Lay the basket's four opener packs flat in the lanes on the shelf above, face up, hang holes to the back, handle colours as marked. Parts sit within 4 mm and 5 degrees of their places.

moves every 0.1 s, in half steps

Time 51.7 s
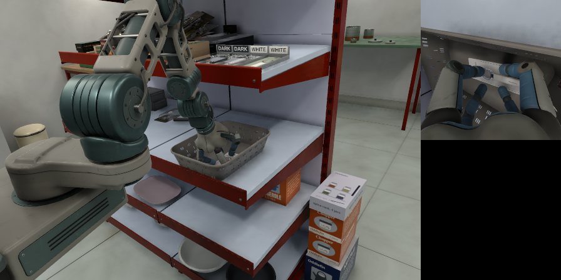C524 R500620475527587542407535487049t500469655i536500657m500537657r475500653e471498421

hold
R497504499
R499496498
R499484498
R499464498
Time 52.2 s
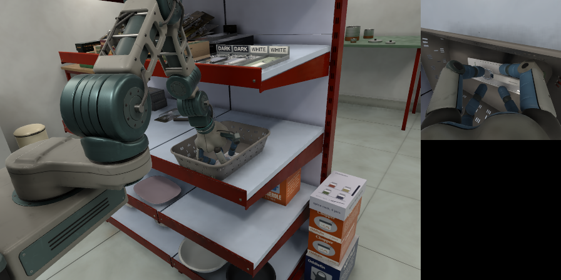C524 R500620475526587541407534487048t500469655i537500657m500537657r475500653e471497420

R497446499
R497434497501500497500
R497428497
R495440493
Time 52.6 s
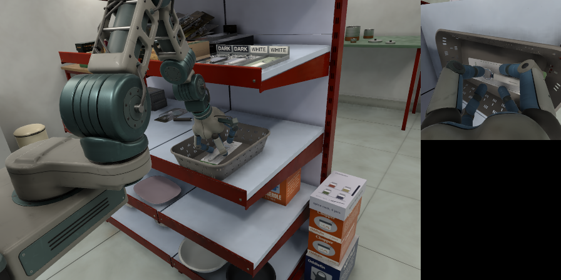C524 R499605474528586542407536487048t500469655i537500657m500537657r475500653e468487412

R495460493
R497480497
hold
hold
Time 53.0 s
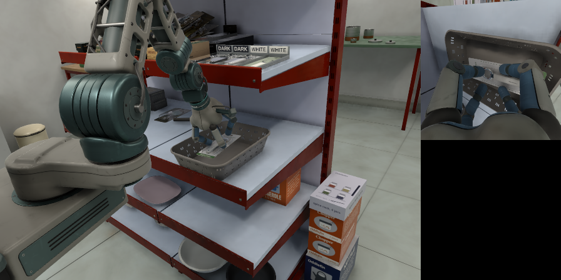C524 R499600473528587542407536487048t500469655i537500657m500537657r475500653e466484408

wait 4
R501500502
hold
hold
hold
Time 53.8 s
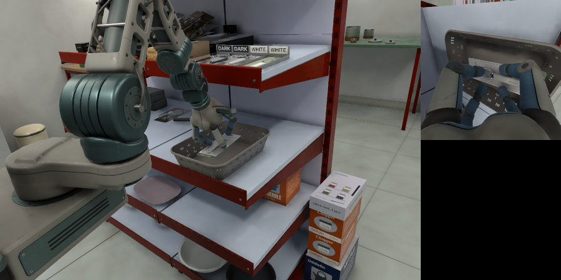C524 R499600474527587542407536487048t500469655i537500657m500537657r475500653e466484408

R494492491
R491480482
R485464467500502500500
R477450455
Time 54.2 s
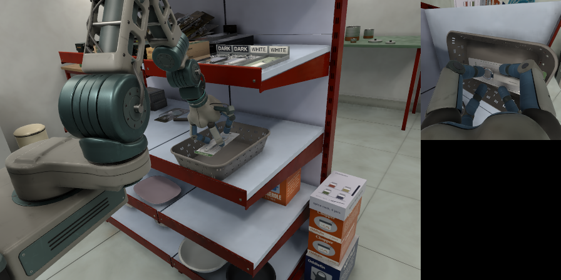C524 R497597471528587542407536487048t500469655i537500657m500537657r475500653e464481403

R471434445500502500500
R468424437500502500500
R472420436
R475416439499504503500
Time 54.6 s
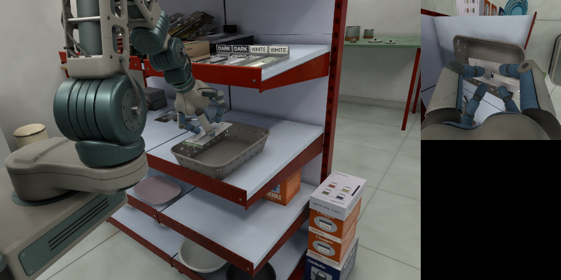C524 R491580457529586542407536489048t500469654i537500657m500537657r475500653e456473381

R479410444
R485406448498502501500
R493402457500502500500e471498406
R500400468500504500500
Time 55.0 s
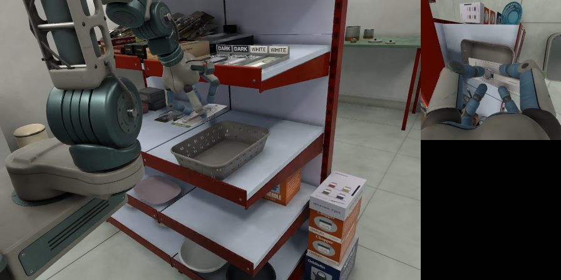C524 R487560446529586541407535491048t500470654i537500657m500537657r475500653e450471357

R505396474
R514396486498502501500
R523400499
R531410513500502500500
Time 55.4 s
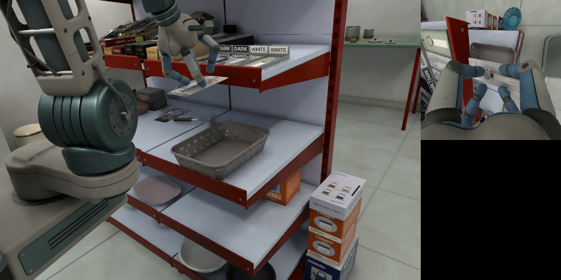C524 R490538442530586541407535493048t500470654i537500657m500537657r475500653e447472348

R546430533500504500500
R558452548
R569472563500504500500
R572488572
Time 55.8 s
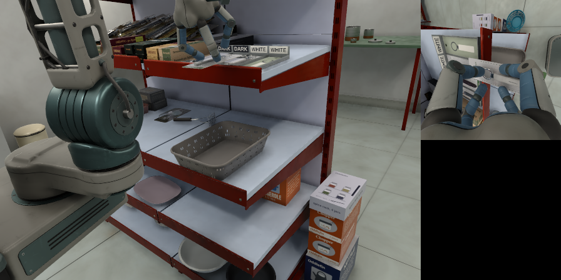C524 R501527451530587540406535495048t500469654i537500657m500537657r475500653e450471361

R577498577500502500500
R577504577502504499500
R573508574
R566508566
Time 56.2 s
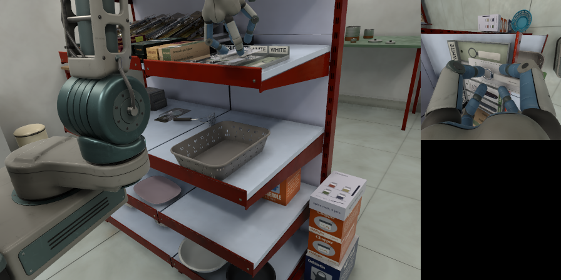C524 R518527467530587539406534497048t500469654i537500657m500537657r475500653e460472381

R552510552501502497500
R537510539e528518543
R521506526
R512504513
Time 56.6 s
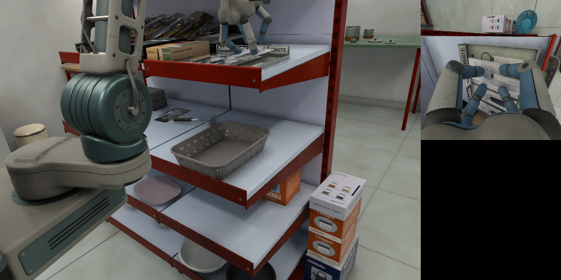C524 R527529476531587538406534498048t500470654i537500657m500537657r475500653e467475391

hold
R499502503
hold
hold
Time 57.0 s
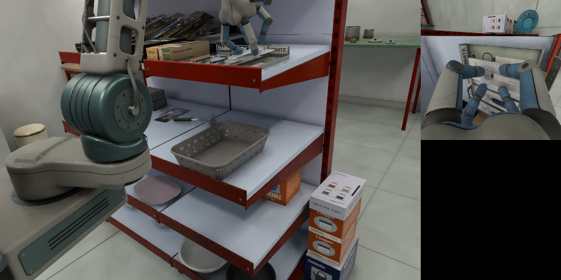C524 R527530477531587539406535498048t500469654i537500657m500537657r475500653e467475392

hold
R515502494
R530506490501500502500
R538510487
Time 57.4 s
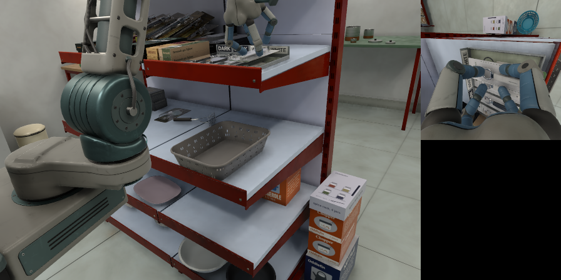C524 R531531476531587539406534498048t500470654i537500657m500537657r475500653e468476392

R536510488
R522510495
R510512503
R503514503
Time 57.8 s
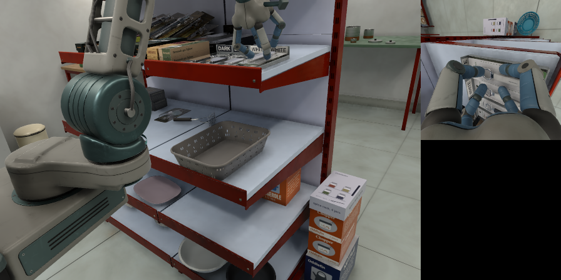C524 R535533475531587539406534498048t500470654i537500657m500537657r475500653e471477392

R501512502
R500510500
R500510500
R500508500
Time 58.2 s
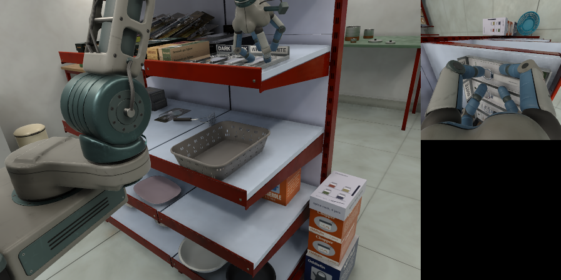C524 R535536475531587539406534498048t500470654i537500657m500537657r475500653e471477393

R500506500
hold
hold
R501500502
R501498502t500498501i492500497m500492497r496500501
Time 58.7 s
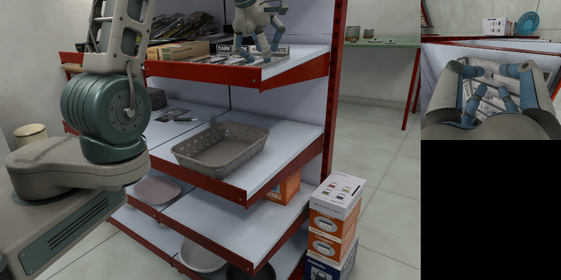C524 R535536475531587539406534498049t500470654i536500657m500537657r475500653e471477393

R502494504t500493502i499500499m500499499r489500503
R501490502t500489503i505500501m500505501r483500504
R499486498t500478502i519500501m500518501r473500503
R495482493t500470501i534500500m500533500r467500502
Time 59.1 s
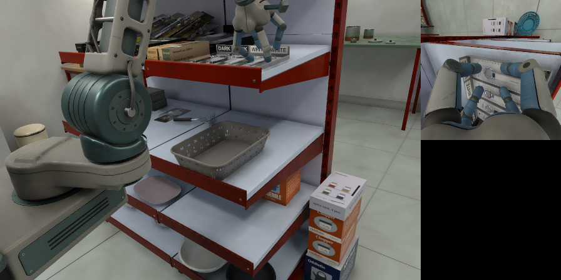C524 R536534475531587539406534498067t500457657i542500658m500543658r460500657e471477393

R486478482t500474500i529500499m500529499r472500500
R474478467i524500499m500521499r482500500
R460476449i509500499m500507499
R446476436i501500500m500501500
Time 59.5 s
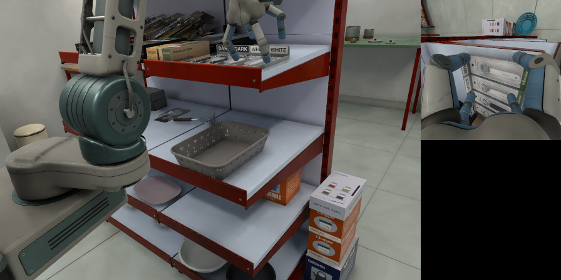C524 R532530470531587539406534498119t500432658i571500657m500570657r433500658e466474386

R436482427i497500501m500498501
R431488420
R431490416i498500500
R432490418m500499500
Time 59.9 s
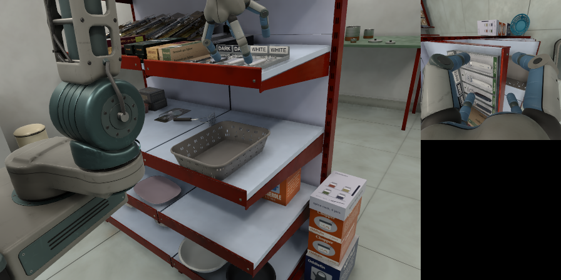C524 R518526454531586540406535498118t500432657i569500658m500569658r432500658e454471367

R438492428
R448492441
R463494457
R476496473
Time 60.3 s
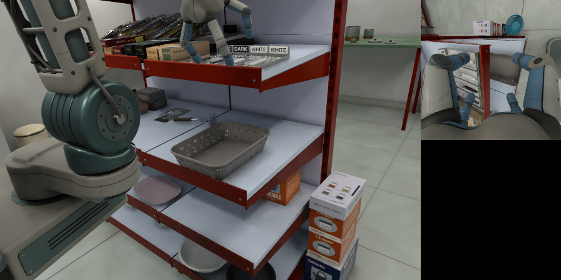C524 R505524439531586540406535498118t500432657i569500657m500568658r432500658e445472353

R488500487
hold
hold
hold
